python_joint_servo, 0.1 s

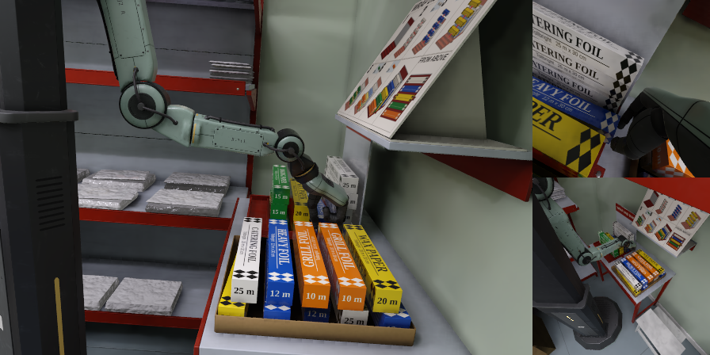R joints 45 4 80 7 -46 9, 494 -337 843, 17 13 -98, 61 -79 0, 9, tips 19 36 149, 21 76 150, 8 53 90, -13 48 80. Torso joints 827. Base. Camera -382 -790 1210, 77 59 -25, 62 -78 7
arm.servo_j([0.777, 0.070, 1.390, 0.120, -0.795, 0.155])
arm.gripper.move(0.009)
arm.move_thumb(0.019, 0.036, 0.149)
arm.move_index(0.021, 0.076, 0.150)
arm.move_middle(0.008, 0.053, 0.090)
arm.move_ring(-0.013, 0.048, 0.080)
torso.move(0.827)
base.move(0.000, 0.000, 0.000)

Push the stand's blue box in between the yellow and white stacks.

arm.servo_j([0.809, 0.062, 1.376, 0.247, -0.771, 0.089])
arm.move_thumb(0.020, 0.037, 0.149)
arm.move_index(0.020, 0.076, 0.150)
arm.move_ring(-0.014, 0.048, 0.080)
